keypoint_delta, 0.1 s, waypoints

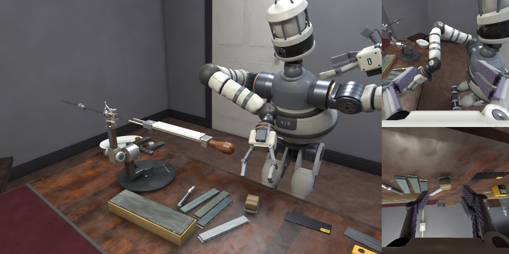R 196 477 747, -28 64 -71, 90 -9 -43, 72. L 410 173 842, -69 39 61, 63 -11 77, 120. Camera 555, -1 38 92, 100 3 0

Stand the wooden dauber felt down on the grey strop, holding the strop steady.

R495512489497487491503502503 L500501500500500500500499499
